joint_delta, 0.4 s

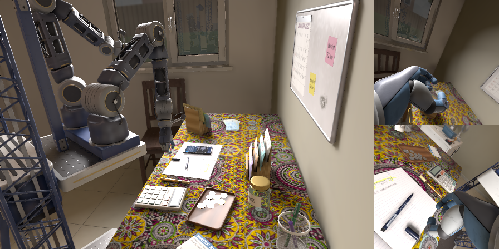R joints -11 49 -5 135 142 -26 19, 460 -183 78, 19 -10 -98, -86 -49 -12, 14, tips 14 20 90, 14 58 91, 5 37 62, -9 34 56. L joints -25 -12 -34 143 -58 -33 115, 605 81 499, 44 -83 -34, -88 -48 4, 14, tips 14 -20 90, 14 -58 91, 5 -37 62, -9 -34 56. Torso joints 597. Camera -190 -968 612, 65 67 -37, 70 -72 -7

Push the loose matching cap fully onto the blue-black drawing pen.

R423586527398512389611501t500500500i500500500m500500500r500500500 L500501499500500498500499t500500500i500500500m500500500r500500500
